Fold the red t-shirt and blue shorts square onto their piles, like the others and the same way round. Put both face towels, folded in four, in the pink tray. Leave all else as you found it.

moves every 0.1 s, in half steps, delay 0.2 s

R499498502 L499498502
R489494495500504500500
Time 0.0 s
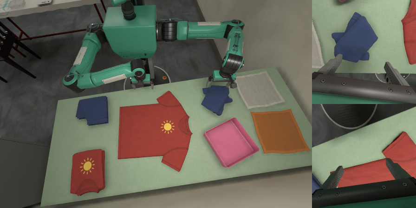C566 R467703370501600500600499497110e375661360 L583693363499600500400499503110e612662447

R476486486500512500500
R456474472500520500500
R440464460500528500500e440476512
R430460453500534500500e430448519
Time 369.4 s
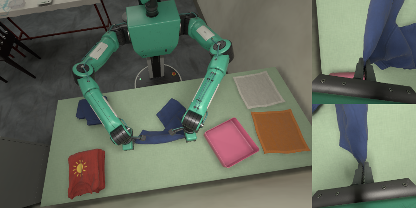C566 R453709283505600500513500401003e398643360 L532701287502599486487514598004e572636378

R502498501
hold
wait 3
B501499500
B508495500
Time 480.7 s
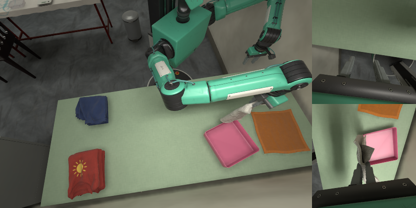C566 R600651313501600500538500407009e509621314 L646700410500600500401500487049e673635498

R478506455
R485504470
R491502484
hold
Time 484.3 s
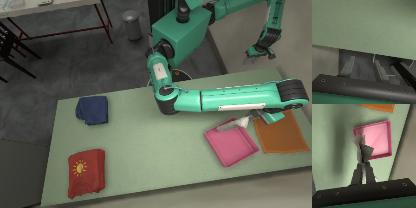C566 R594654300501600500540500408009e504624311 L646700410500600500401500487049e673635498

hold
hold
R495508504500498500500
R494518505502498501500
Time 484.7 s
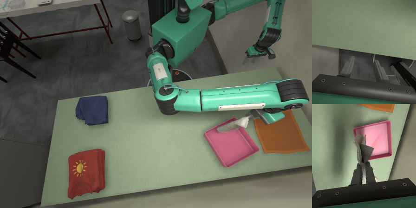C566 R594654300501600500540500408009e504624311 L646700410500600500401500487049e673635498

R491532506
R491540506502500501500e495514494
R491544506503500502500
R495542504
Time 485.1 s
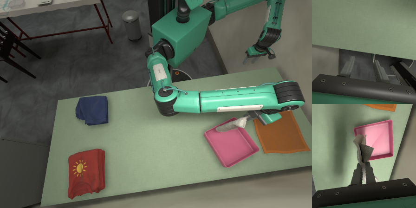C566 R593657300500600501541501409009e503626310 L646700410500600500401500487049e673635498

R497542500505498503500
R500542497506498502500
R504542491506500502500
R506542485508500503500
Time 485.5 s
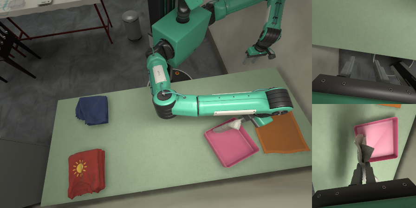C566 R592667301498600504541504409009e502630308 L646699410500600500401500487049e673635498

R508538481
R508536479503500502500
R510534475
R511532474
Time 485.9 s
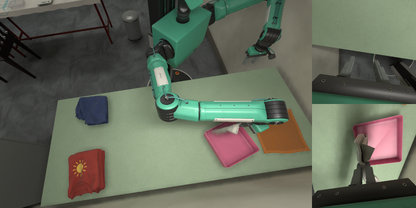C566 R594676298496600509541509409009e504635307 L646700410500600500401500487049e673635498

R512530472
R512528469
R513528468
R513530468
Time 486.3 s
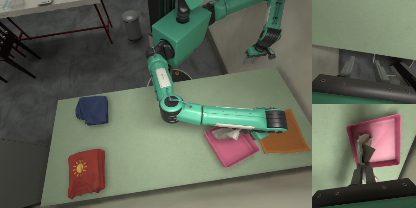C566 R596684292496599509541510409009e508638307 L646700410500600500401500487049e673635498

R515528469
R515528469
R513530468497500498500e527512504
R512530469495500497500
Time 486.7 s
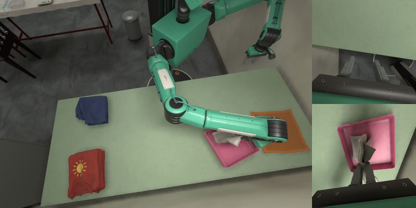C566 R600690285496599509541510409009e512642307 L646700410500600500401500487049e673635498

R512528469492500497500
R512528469492500497500
R513530468
R515530469495500497500
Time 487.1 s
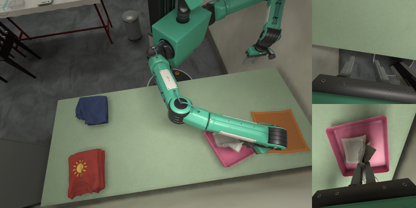C566 R603697278497600507541507409009e516644307 L646699410500600500401500487049e673635498

R513530470492500497500
R511528471492500497500
R510522475
R507516483497500498500
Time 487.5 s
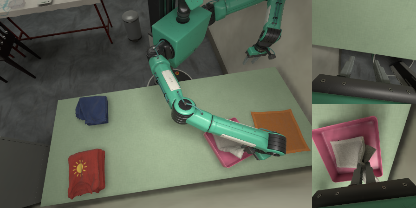C566 R606703271499600503541503409009e521648308 L646700410500600500401500487049e673635498

R503506492
hold
R499498502
hold
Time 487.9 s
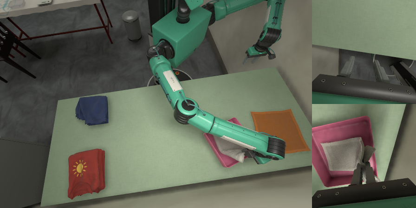C566 R608707267500600500541500409009e523650308 L646700410500600500401500487049e673635498

hold
R501498496498500499500
R504496491497500498500
R508494486494500498500
R511494481492500497500
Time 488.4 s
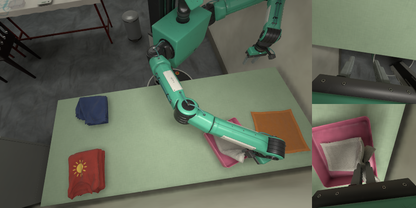C566 R608707266500600500541500409009e524651308 L646700410500600500401500487049e673635498

R512494479491500496500
R512496476491500496500
R512494476492500494500
R510494478493500495500
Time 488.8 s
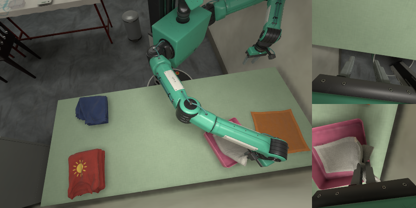C566 R610707262502600495541495409009e526651309 L646700410500600500401500487049e673635498

R509496484492500497495
R508496489
hold
R498498499498500499500
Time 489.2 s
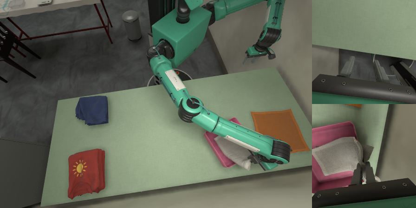C566 R613706258505599490541489409008e529651311 L646700410500600500401500487049e673635498

hold
hold
R499496502
hold
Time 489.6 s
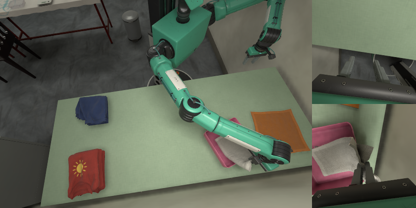C566 R613706257505599488541487410008e530651311 L646700410500600500401500487049e673635498

hold
hold
hold
hold
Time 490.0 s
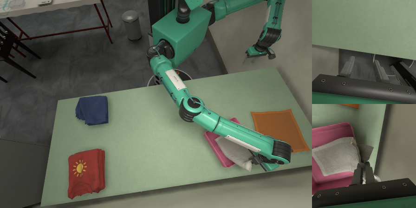C566 R614706257505599488541487410008e530651311 L646700410500600500401500487049e673635498

hold
R495500511
R491500520
R485500529503500500500
R480502535504498501500
R480504539
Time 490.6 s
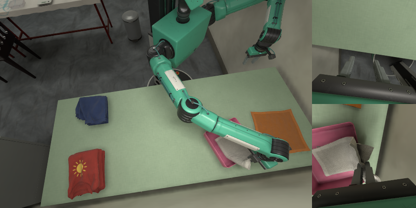C566 R613706259505599488541487410008e528650310 L646700410500600500401500487049e673635498

R482504539
R481504538497498498500
R481506538492496497500
R479508537492496497500
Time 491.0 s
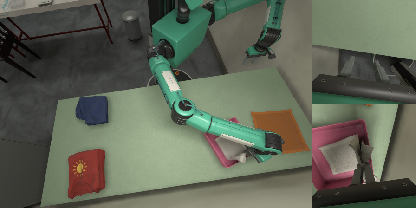C566 R609707267505599490542489410008e520649307 L646700410500600500401500487049e673635498

R482508536492498497500e470492494
R481508533492498494500e466494493
R481508533490498493500e470494494
R480514532491498496500
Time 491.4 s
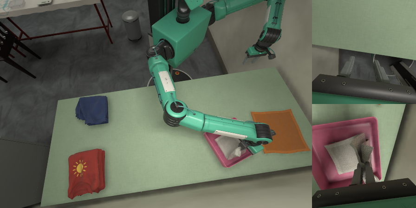C566 R606709274508598484543482412008e511648305 L646699410500600500401500487049e673635498

R483516532491496496500
R484518530489496495500
R482520529490498493500
R482522529490498493500
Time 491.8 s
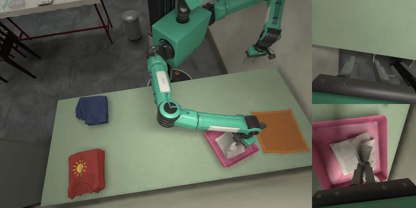C566 R602713281512597477545474414008e504647304 L646700410500600500401500487049e673635498

R483524527491496496500
R486526524491496496500
R487528522492498497500
R487530522493498495500
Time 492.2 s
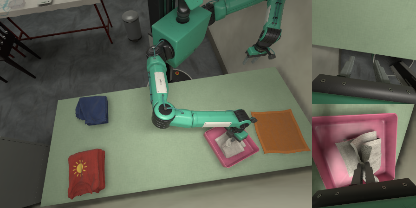C566 R599718286516594470545466417008e498648303 L646699410500600500401500487049e673635498

R488530521493496495500
R490526515495498497500
R490520510497498498500
R495510507
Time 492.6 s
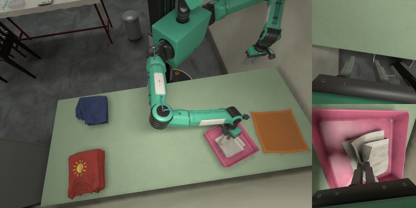C566 R596724291520592466546461420008e495650303 L646699410500600500401500487049e673635498

R498502503498500499500
hold
hold
hold
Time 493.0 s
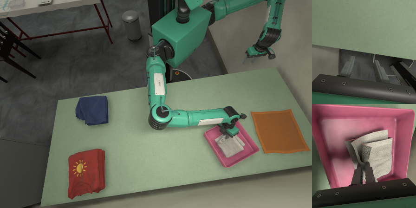C566 R596726292521592465546460421008e494652302 L646700410500600500401500487049e673635498

R496502502497500500500
R495508507
R494510508496498499500
R494510508
R495506504498500499500
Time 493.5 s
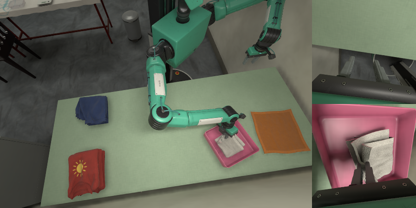C566 R595728292520591464546459421008e494652302 L646700410500600500401500487049e673635498

hold
R499498502
hold
R499498502500500500510
hold
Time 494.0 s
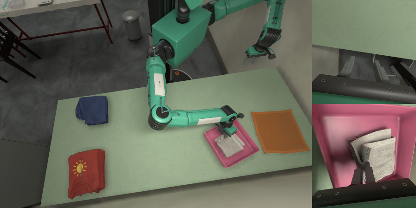C566 R595729293521591463546458422008e494653302 L646700410500600500401500487049e673635498

hold
hold
hold
hold
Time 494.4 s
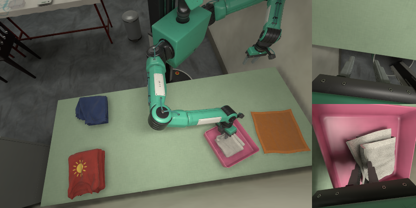C566 R595729293521591463546458422018e494653302 L646700410500600500401500487049e673635498

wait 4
R497492508
R494484513
R491474516501500498500
R489468519503500500500
R489464519505500503500e498476503
R489462519508500506503e498476503
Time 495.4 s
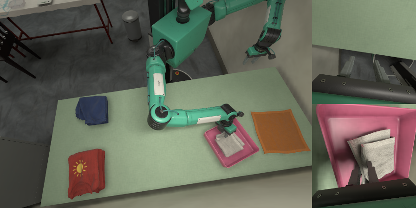C566 R594726295521591464546458422018e493652302 L646700410500600500401500487049e673635498

R490462515511500505500
R491462513511502505504
R492462511513502506500
R495460511513502506503
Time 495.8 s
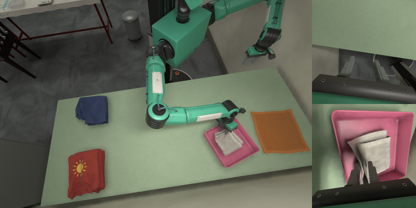C566 R592719298519593469547463420021e491647303 L646700410500600500401500487049e673635498

R495460511513504509500
R496460509513504509504
R496458509514502508500
R495460507513502506500
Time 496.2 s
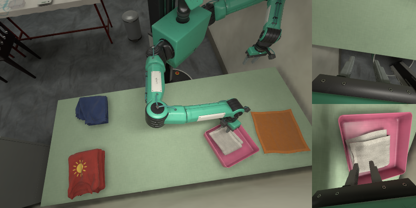C566 R591711300513596477547473416027e491644303 L646699410500600500401500487049e673635498

R495468507511502505500
R498476506508502506500
R499486504
R499494502500502500503
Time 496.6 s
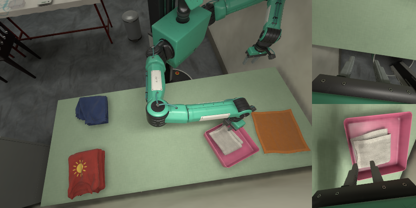C566 R590703302508599486546484413031e492642304 L646699410500600500401500487049e673635498

hold
R497498500500500500500
hold
hold
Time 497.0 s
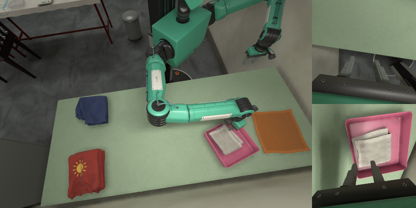C566 R590702302507599487546486412034e493641304 L646700410500600500401500487049e673635498

hold
R497510500
R497522498502502501500
R495538497504504501500e507512497
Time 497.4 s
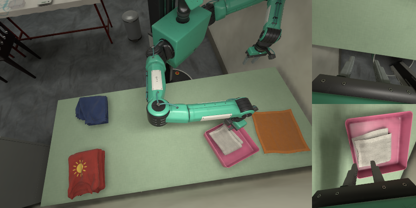C566 R590702302506599487546486412034e493641304 L646700410500600500401500487049e673635498

R494550498504506501500
R494556498503506502500
R494552498503506502500
R494544498503504502500
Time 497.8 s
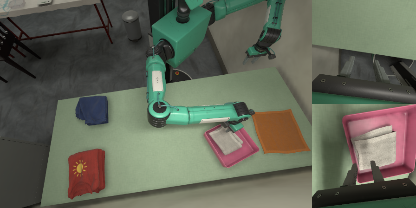C566 R589711301505599490543489410034e493644304 L646700410500600500401500487049e673635498

R494530498
R496514499502502501500
R499502502
hold
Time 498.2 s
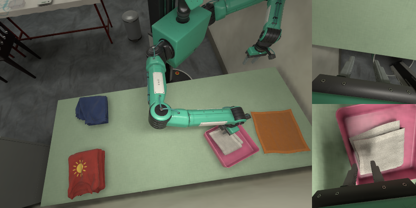C566 R588720301503600492541491409034e494648303 L646700410500600500401500487049e673635498

R499498502
R498498499500500497496
R500502497
R501506496500500500496
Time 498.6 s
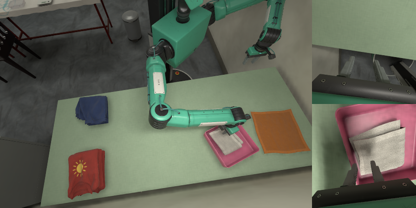C566 R588720301503600492541492409034e494649303 L646700410500600500401500487049e673635498

R501508498
R500510500
R500510500
R498510499
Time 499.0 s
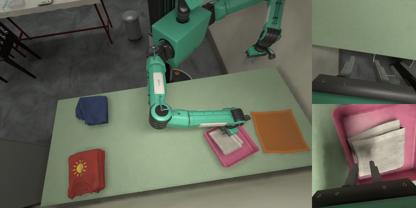C566 R589721300504600492540491409029e495649303 L646700410500600500401500487049e673635498

R500510500
R500510500
R499510502
R497510500
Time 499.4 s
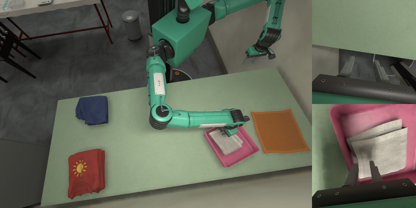C566 R589724300504600492540491409029e495651303 L646700410500600500401500487049e673635498

R499508502
R499510502
R499510502
R499510502
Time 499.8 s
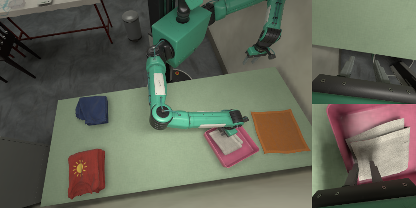C566 R589726299504600492540491409029e495652302 L646699410500600500401500487049e673635498

R499510502
R499510502
R499510502
R499510502
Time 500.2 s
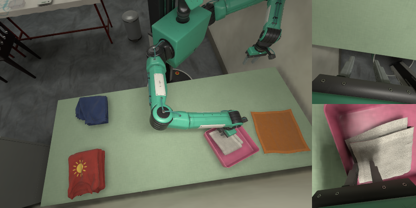C566 R589729300504600492540491409029e496653302 L646700410500600500401500487049e673635498

R497510500
R497510500
R500510500
R500506500
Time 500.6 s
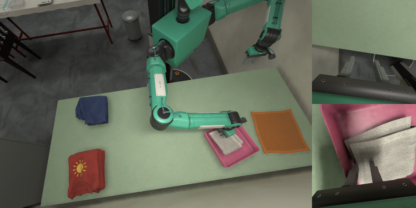C566 R589731300504600492540491409029e496654302 L646700410500600500401500487049e673635498

hold
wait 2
R499500502
R499504502
R499506502
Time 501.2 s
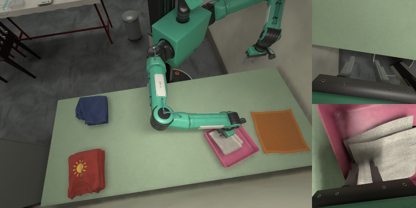C566 R589733299504600492540491409029e496655302 L646699410500600500401500487049e673635498

R499506502
hold
R499504502
hold
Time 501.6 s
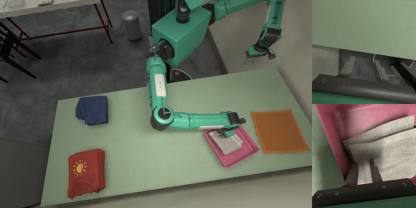C566 R589734299504600492540491409029e496655302 L646699410500600500401500487049e673635498

hold
R497504500
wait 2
R499504502502500501496
R500506500500500500500
R498506499497498498497
R498504499495498497500
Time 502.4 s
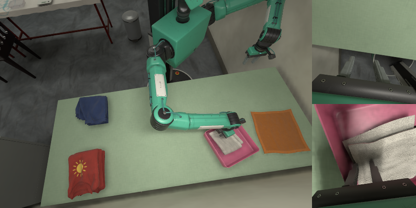C566 R589734299504600492540491409025e497655302 L646700410500600500401500487049e673635498

R500504497494500498497
R500506497
R500506497496500499497
R501504496495500497500
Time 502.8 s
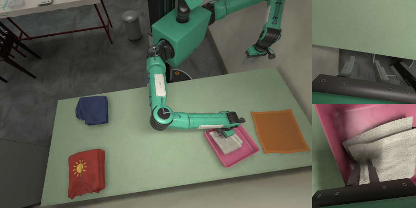C566 R589734299505599489541488410020e496655302 L646699410500600500401500487049e673635498

R501504496493500495496
R499504494492500497500
R498504496491500496493
R498506499492500497493
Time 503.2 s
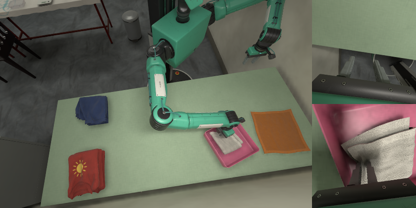C566 R590734298507599486540484410014e496655302 L646700410500600500401500487049e673635498

R498504499
hold
hold
hold
